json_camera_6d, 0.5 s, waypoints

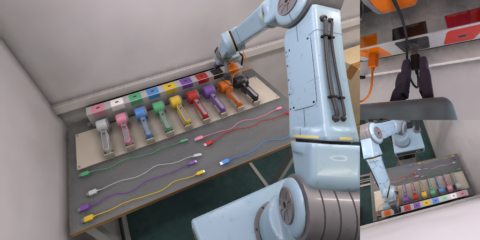R 168 -249 927, -14 20 97, -93 31 -20, 15. Base. Camera 640, -8 -67 -73
{"arm": {"position": [0.168, -0.249, 0.927], "rotation": [0.344, 0.929, -0.139, -0.928, 0.314, -0.199], "gripper": 0.015}, "base": [0.000, 0.000, 0.000]}

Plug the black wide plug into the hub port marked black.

{"arm": {"position": [0.169, -0.240, 0.938], "rotation": [0.348, 0.927, -0.138, -0.928, 0.319, -0.194], "gripper": 0.000}, "base": [0.000, 0.000, 0.000]}
